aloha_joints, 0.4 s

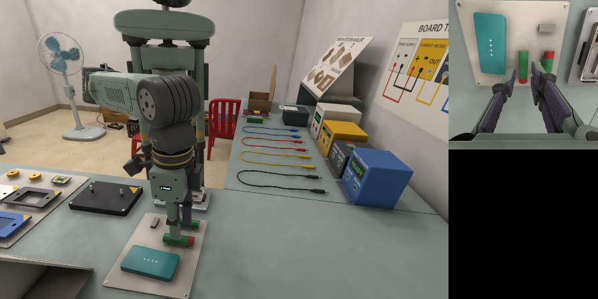R joints 34 105 -89 67 -76 97 143, 848 9 909, 0 0 -100, -95 33 0, 26. Torso joints 592. Base. Camera 1161 16 1241, -86 21 -47, 21 98 5
[0.593, 1.834, -1.551, 1.177, -1.333, 1.686, 2.504, 0.21, 0.592, 0.000, 0.000, 0.000]

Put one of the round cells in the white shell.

[0.600, 1.822, -1.558, 1.195, -1.342, 1.668, 2.512, 0.21, 0.592, 0.000, 0.000, 0.000]
